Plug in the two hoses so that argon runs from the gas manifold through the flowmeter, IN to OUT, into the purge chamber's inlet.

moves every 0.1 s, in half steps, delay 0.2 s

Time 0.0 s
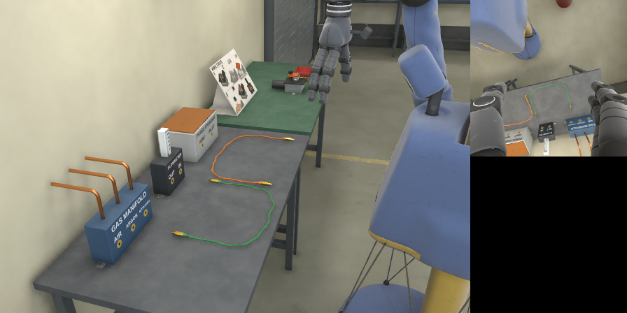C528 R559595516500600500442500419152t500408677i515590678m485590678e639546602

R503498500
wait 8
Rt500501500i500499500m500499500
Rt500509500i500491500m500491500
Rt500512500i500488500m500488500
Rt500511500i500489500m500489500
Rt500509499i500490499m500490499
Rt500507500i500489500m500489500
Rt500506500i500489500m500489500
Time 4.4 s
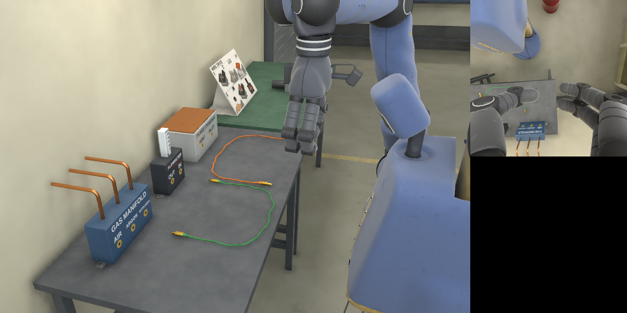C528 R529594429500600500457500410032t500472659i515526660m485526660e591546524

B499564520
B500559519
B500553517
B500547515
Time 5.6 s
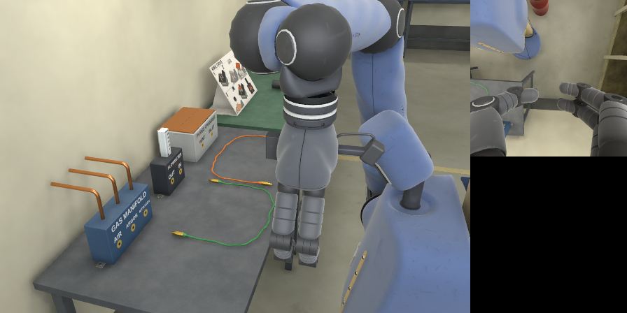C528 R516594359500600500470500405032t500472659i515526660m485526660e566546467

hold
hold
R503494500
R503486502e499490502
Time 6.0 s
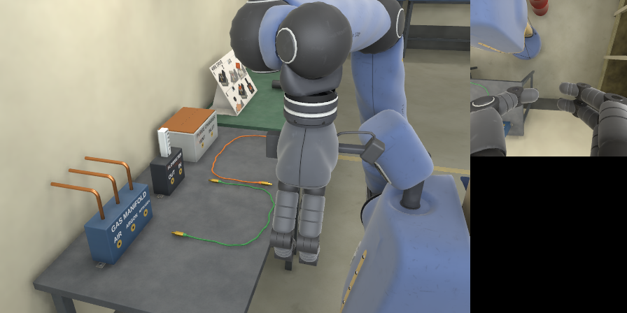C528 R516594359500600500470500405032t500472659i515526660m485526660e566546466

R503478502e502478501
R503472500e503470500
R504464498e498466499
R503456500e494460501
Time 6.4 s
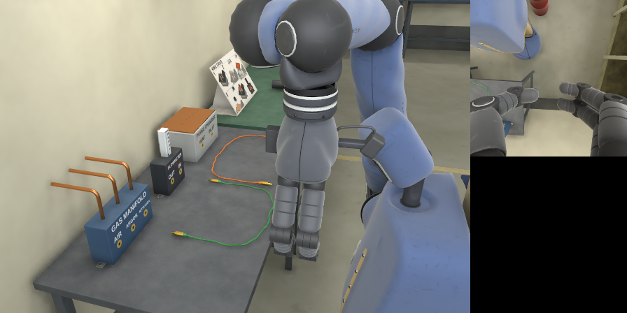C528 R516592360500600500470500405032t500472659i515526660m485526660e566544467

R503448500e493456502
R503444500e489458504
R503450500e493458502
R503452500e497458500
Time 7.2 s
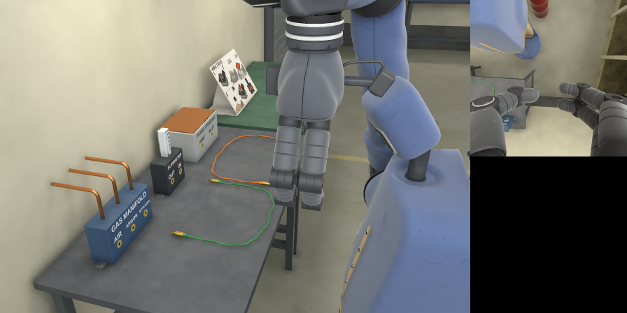C528 R516573360500600500470500405032t500472659i515526660m485526660e564527467

R503458500e500458500
R503458500e500458500
R503456500e497458500
R503456500e498458499
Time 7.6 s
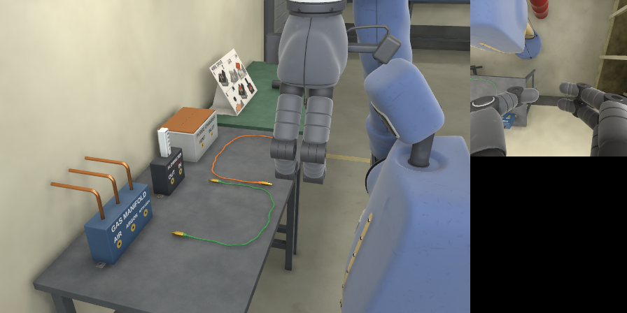C528 R516564360500600500470500405032t500472659i515526660m485526660e565518467

R503458500e500456500
R506456499e500456500
R506454499e500456500
R503454500e497458500
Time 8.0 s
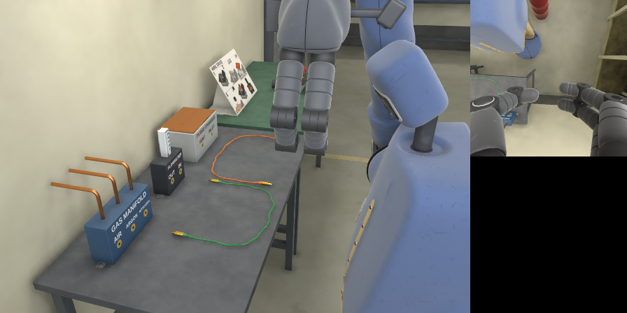C528 R516555360500600500470500405032t500472659i515526660m485526660e565509467

R503456500e497458500
R503456500e497458500
R503454500e499456502
R503454500e499458502
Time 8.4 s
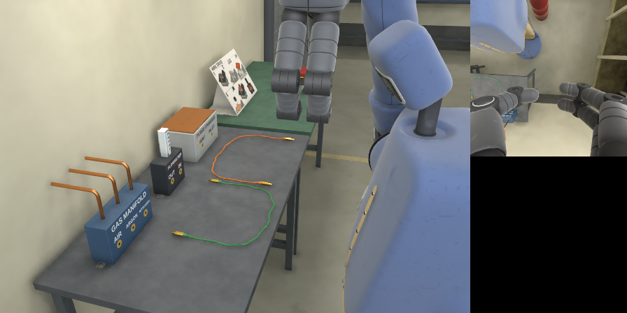C528 R516546360500600500470500405032t500472659i515526660m485526660e564500467

R503458500e500458500
R503460500e500458500
R504456501e497458500
R504454501e497458500
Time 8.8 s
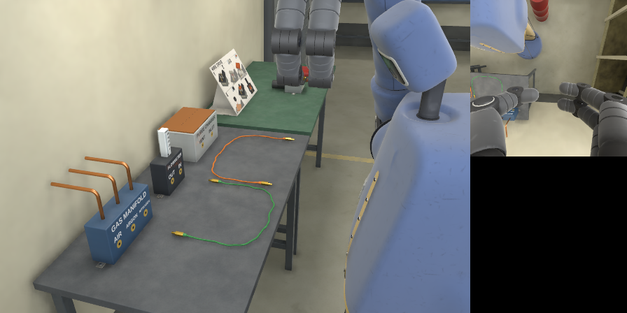C528 R516537360500600500470500405032t500472659i515526660m485526660e565491467

R503456500e500458500
R503458500e500458500
R504456498e498458499
R504456498e500456500
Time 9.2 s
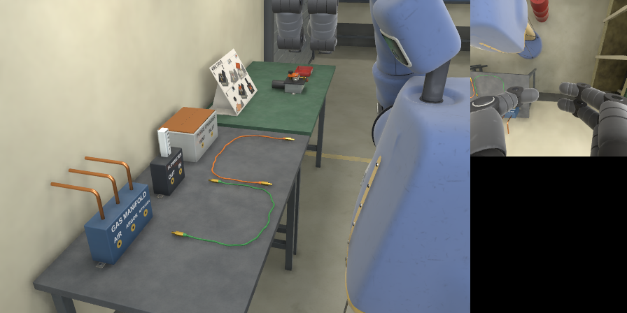C528 R516528360500600500470500405032t500472659i515526660m485526660e565482467

R503460500e504456498
R504468501e509456495
R504478501e505470496
R503486500e501484498
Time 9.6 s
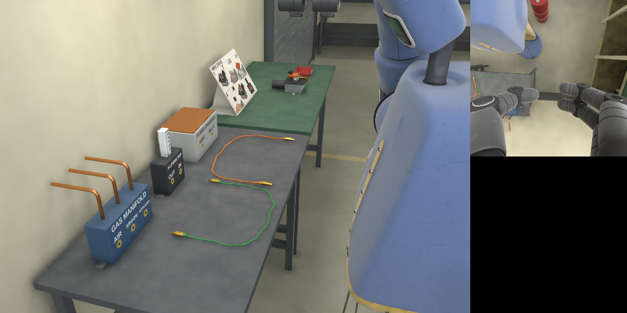C528 R516520360500600500470500405032t500472659i515526660m485526660e565473467

hold
hold
hold
hold
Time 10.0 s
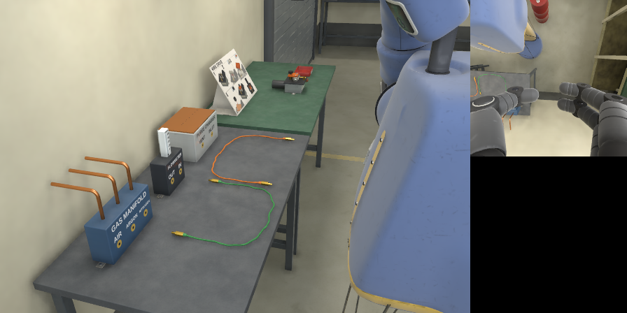C528 R517517360500600500470500405032t500472659i515526660m485526660e566468466

hold
R491510508502516494500
R475528519503534487500
R456550534503554480500
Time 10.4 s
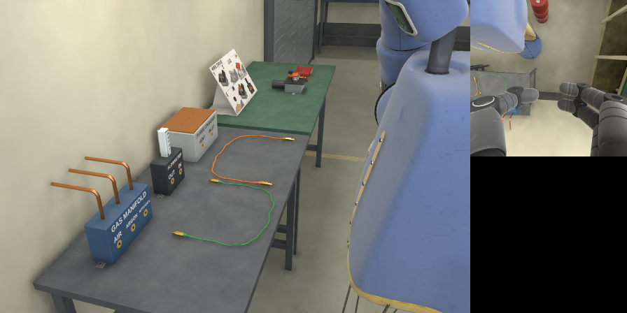C528 R516517360500600500470500405032t500472659i515526660m485526660e566468466

R446566544507570475500
R443576547511578476500
R445580548516582479500
R450578548519582485500
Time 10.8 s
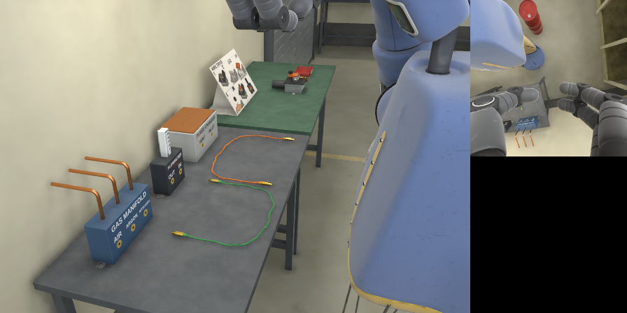C528 R508527366514599501439510422032t500472659i515526660m485526660e556470473

R453582547523584487500
R452582549525584491500
R450582552524586496500
R450580555523586500500
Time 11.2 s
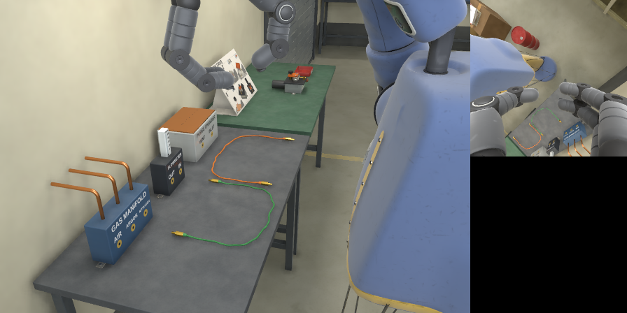C528 R497544376529596501408528473032t500472659i515527660m485526660e547472480

R453580557523584503500
R456580560524584506500
R457580562524586506500e518492509
R458578567522584507500e515492514
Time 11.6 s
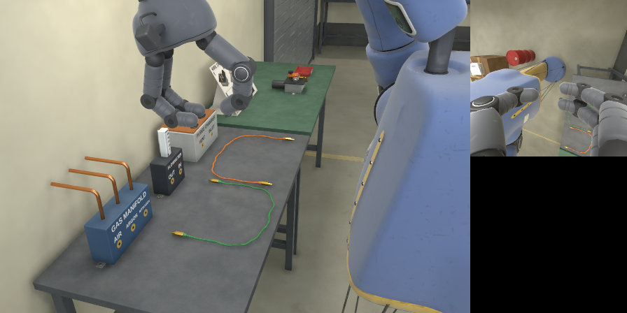C528 R486562388533594499412531537032t500472659i515527660m485526660e547472483

R459578569521584509500e509494517
R462576569520584510500e496498535
R465576571520582510500e471508561
R468576574518582509500e459516569
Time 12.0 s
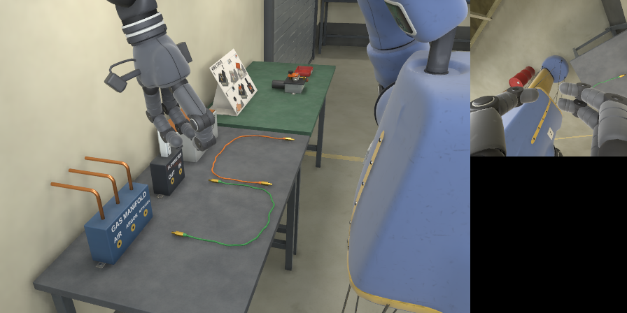C528 R476580401528596495452519585032t500472659i515527660m485526660e548471487

R468574574517584511500e452522574
R470574575517586511500e456524570
R472574575517586511500
R475576574517586508500
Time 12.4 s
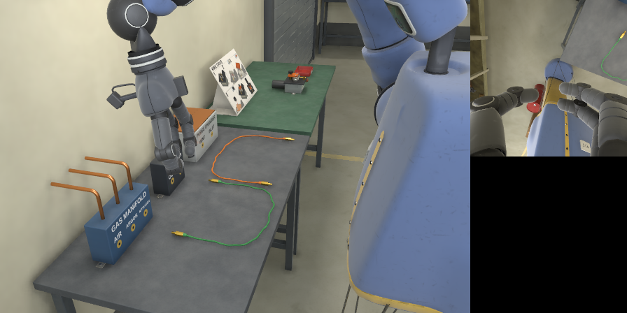C528 R468597417520598492510506599032t500472659i515527660m485527660e539475502

R476576573515586507500
R475578572512588507500e460534552
R475578574512588507500e461536551
R477580576511590506500e455540551
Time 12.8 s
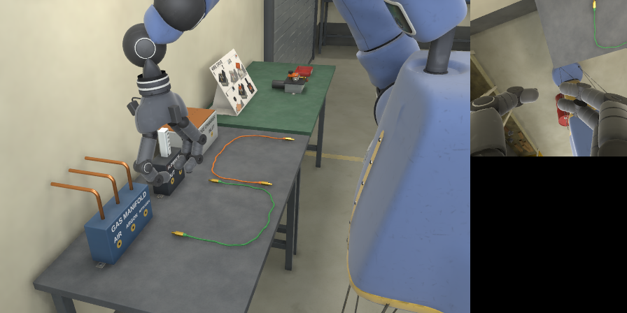C528 R462614434511599494568497574032t500472659i515527660m485527660e530481516

R478580574511590506500e453544554
R479582572509590505500e453550554
R482582572508588503500e454554556
R484582573505590504500e456558557
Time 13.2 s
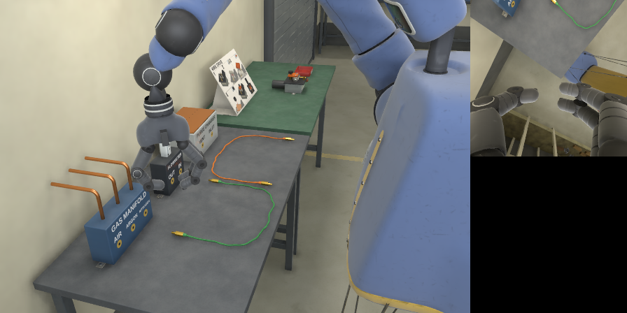C528 R457631451505600496599496516032t500472659i515527660m485527660e521489528

R484582573505590504500e456560560
R486586573503590502500e457566562
R486586573502590501500e460570565
R490586575502590501500e464574566
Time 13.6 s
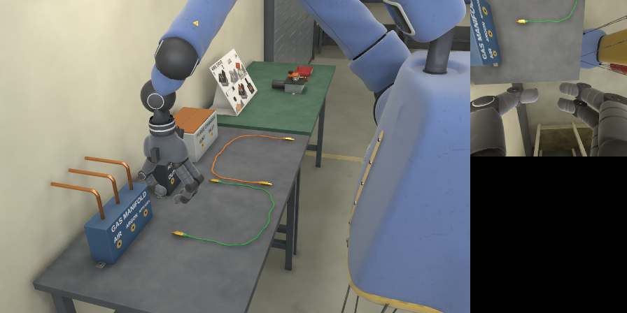C528 R453649467501600498588498453032t500472659i515527660m485527660e512501540

R491584577502590501500e470578568
R493588581502588501500e475580572
R495590582502582501500e478582571
R499594586501572498500e483582571
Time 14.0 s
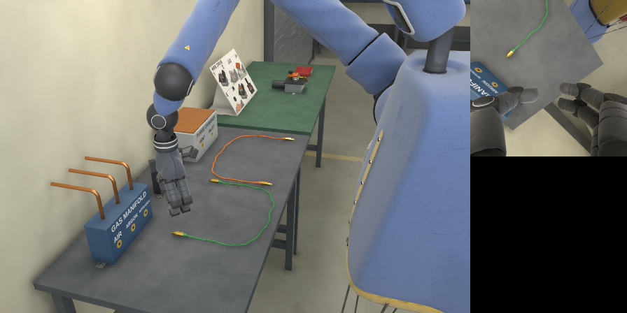C528 R450668483500600499540499408032t500472659i515527660m485527660e505516554

R500596588501560498500e489582570
R501594587502544501500e494578564
R501586580502528501500e497572559
R504572566502514501500e503582565
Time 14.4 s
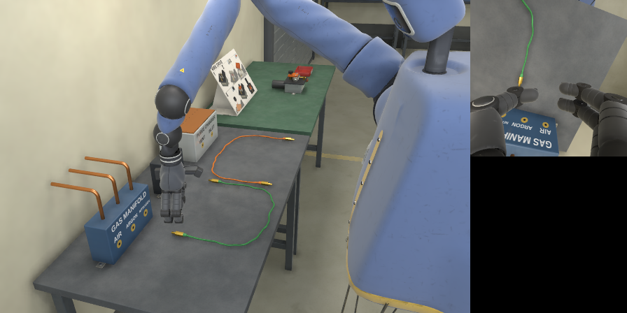C528 R449689502501600499488499401032t500472659i515527660m485527660e501533569

R504556551e508592572
R503540535502502504500e509578557
R501524521e506554538
R501512508502500501500e503536522
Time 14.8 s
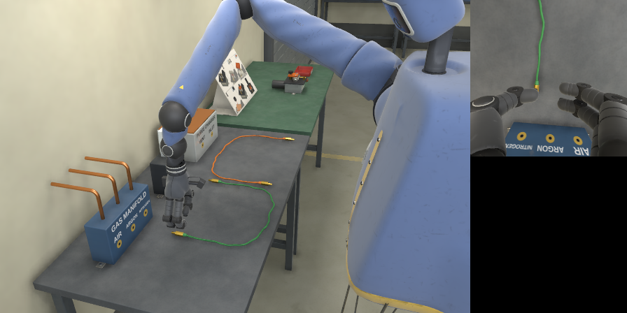C528 R449705517501600499474499403032t500472659i515527660m485527660e502549583

R500506503e502530517
Re501522511
R500498500
hold
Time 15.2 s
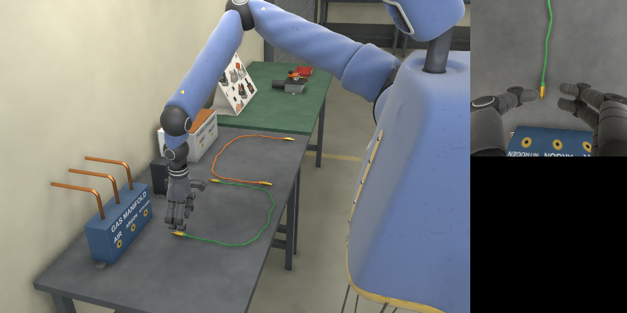C528 R449709521500600500474500403032t500472659i515527660m485527660e503557589

hold
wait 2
R501498496
R499496494
R499496494
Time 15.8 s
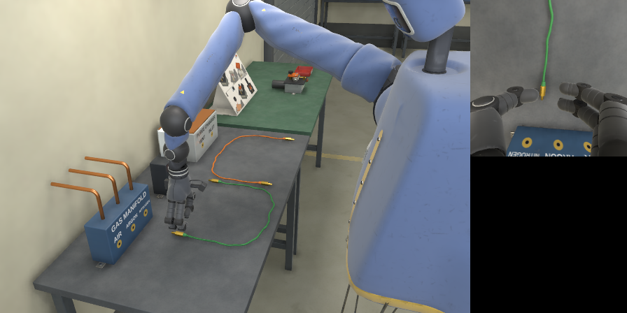C528 R449709521500600500474500403032t500472659i515527660m485527660e503558590

hold
hold
R499522504t500503500i500498500m500498500e500548520
R497548510500498500500t500502499i500499500m500499500e496576525
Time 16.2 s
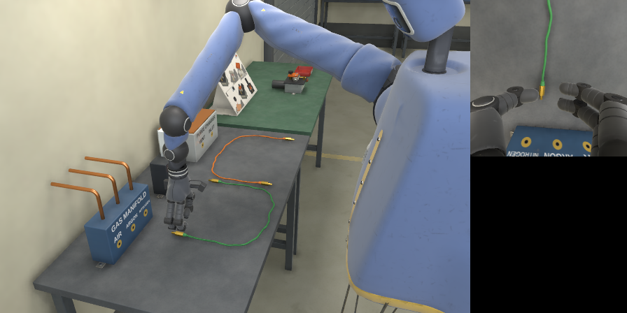C528 R449709520500600500474500403032t500472659i515527660m485527660e503558589

R499570514t500508497i500494498m500494498e494586524
R496568515502498501500t500500499i500499500m500499500e497590523
R499556507t500506497i500494498m500494498e500574520
R500536500t500500502i500499501m500499501
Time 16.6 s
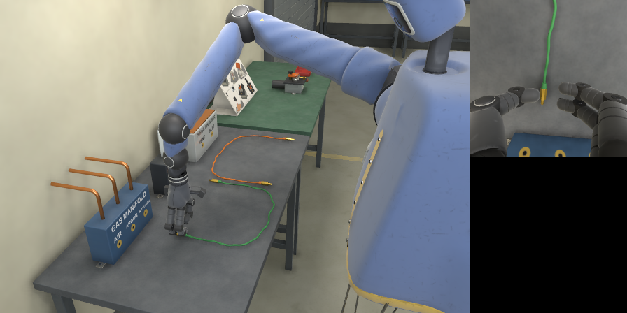C528 R448716522500600500475500403029t500474658i515525660m485525660e502569593

R502518497t500503499i500497499m500497499
R502510497t500499502i500501501m500500501
R502504497t500499501
Ri500501501m500501501
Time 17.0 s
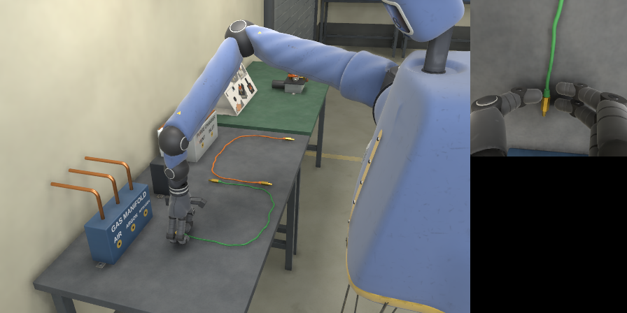C528 R448727524500600500475500403021t500478658i515521659m485521659e502580595

hold
hold
R501496498t500505500i500496500m500496500
hold
Ri500496500m500496500
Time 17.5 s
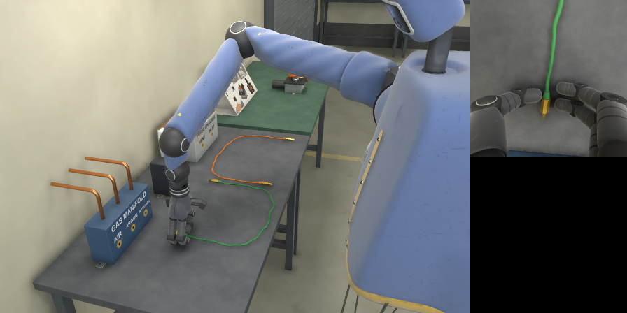C528 R448728524500600500475500403022t500477658i515522660m485522660e502580595

Rt500503500i500496500m500496500
Rt500503500i500496500m500496500
Ri500496500m500496500
Rt500498500i500496500m500501500
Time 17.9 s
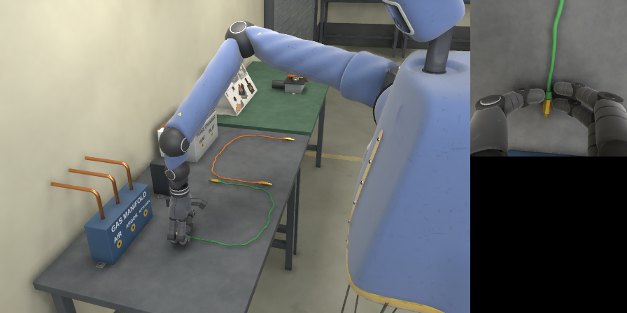C528 R448728524500600500475500403013t500482658i515518660m485517660e502580595

Ri500496501m500501500
Ri500496501
Ri500495500
Ri500495500
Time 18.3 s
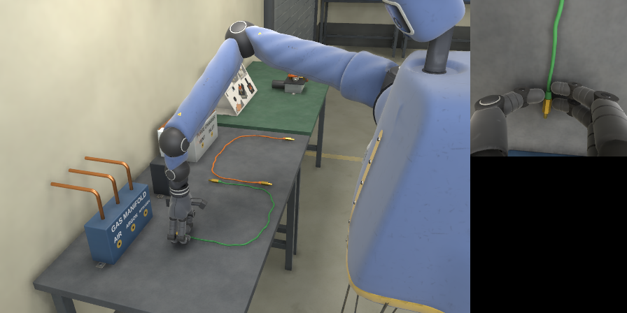C528 R448728524500600500475500403011t500481659i515513660m485517660e502580595

Rt500508497i500495497m500495498
Rt500514493i500491494m500489495
Rt500519489i500488491m500485492
Rt500517490i500488492m500485492
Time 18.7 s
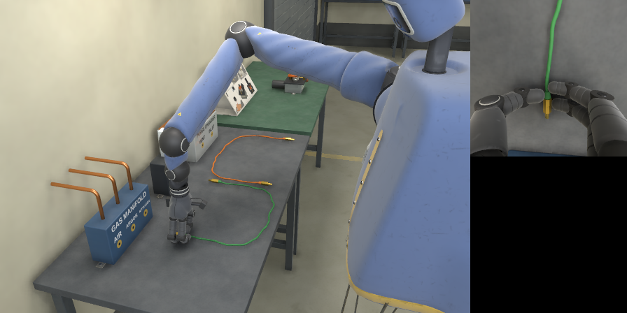C528 R448728524500600500475500403006t500483658i515508660m485516660e502580595

hold
Ri500488493
R500488497m500484492
R498470496
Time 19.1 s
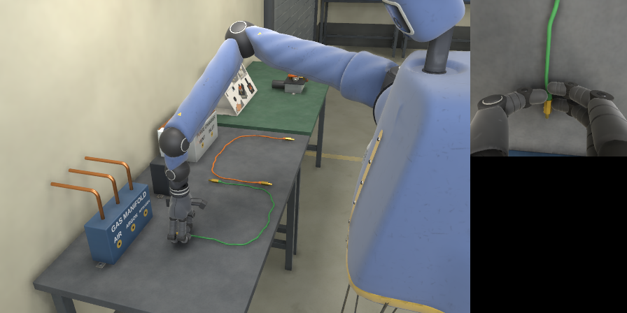C528 R448728524500600500475500403002t500487657i515507658m485515659e502580595

R487454487500502500500t500516491
R461448472
R434454461500504500500e466478456
R419468460e456486443
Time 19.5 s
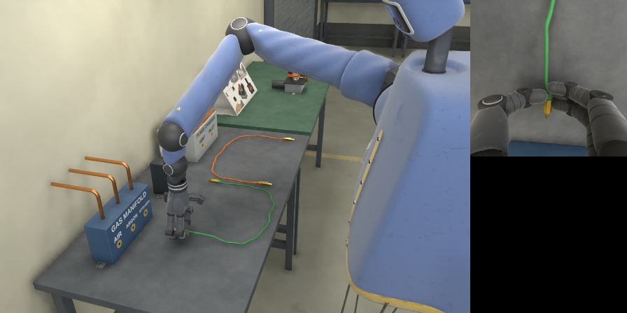C528 R446722522500600500475500403002t500487657i515507659m485515660e502578595

R422482470501502498500
R435492485500502500500
R454496500
R472498504
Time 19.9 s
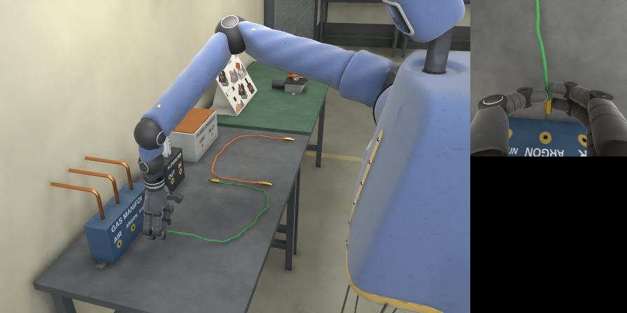C528 R429716515501600500473500404002t500487657i515507659m485516660e494574584

R482498504
R489498501
R493498499
hold
